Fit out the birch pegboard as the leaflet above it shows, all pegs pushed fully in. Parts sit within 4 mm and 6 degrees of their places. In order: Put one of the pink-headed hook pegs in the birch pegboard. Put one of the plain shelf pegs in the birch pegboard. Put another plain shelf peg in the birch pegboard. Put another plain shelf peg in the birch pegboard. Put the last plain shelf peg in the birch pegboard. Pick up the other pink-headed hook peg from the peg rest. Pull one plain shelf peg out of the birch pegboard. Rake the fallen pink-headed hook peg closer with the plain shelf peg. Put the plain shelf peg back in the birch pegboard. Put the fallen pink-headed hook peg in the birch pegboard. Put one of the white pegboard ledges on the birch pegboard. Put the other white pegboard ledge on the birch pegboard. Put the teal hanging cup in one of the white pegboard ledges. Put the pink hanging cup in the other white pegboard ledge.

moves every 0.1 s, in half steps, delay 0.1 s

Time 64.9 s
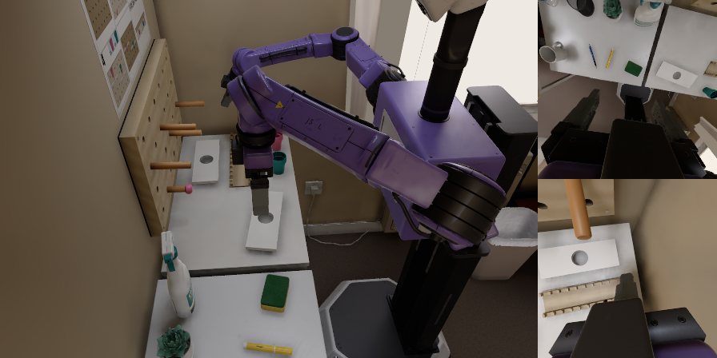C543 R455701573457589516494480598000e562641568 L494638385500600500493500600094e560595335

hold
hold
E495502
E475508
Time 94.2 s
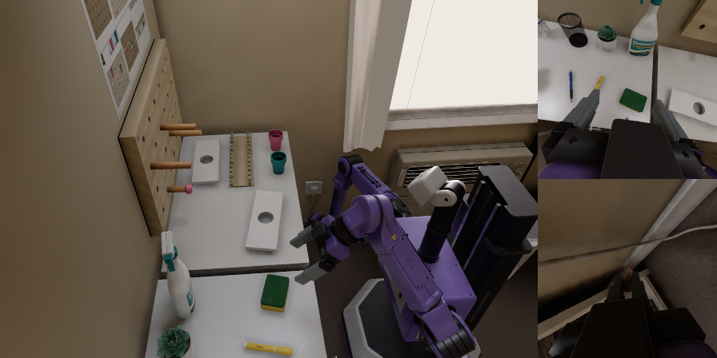C543 R539891589441562552553578466018e582773566 L513695386429571496494500600094e597717350

R500508500
R499516501
R497524503497500500500
R496526504
R496526504
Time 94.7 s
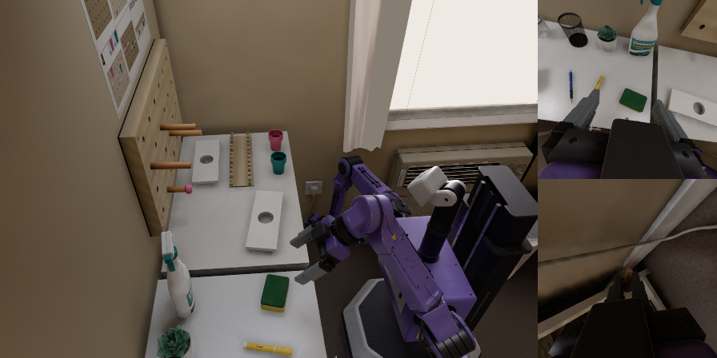C543 R539894589441563551553578466018e583777567 L513695386429571496494500600094e597717350

R496526504
R496526504499498501500
R496526504497498500500
hold
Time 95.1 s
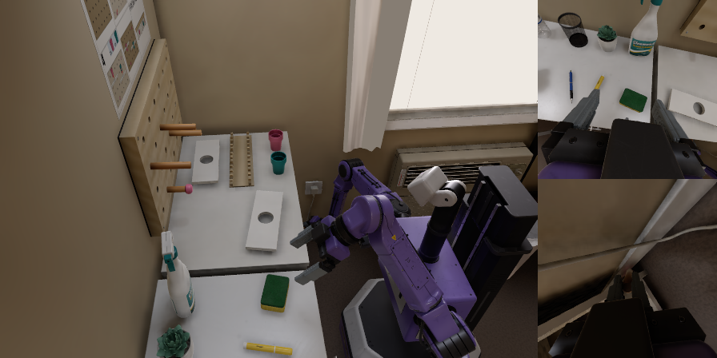C543 R538897590441563551553578466018e583780567 L513695386429571496494500600094e597717350

R499512504
hold
R499504504
L500500503
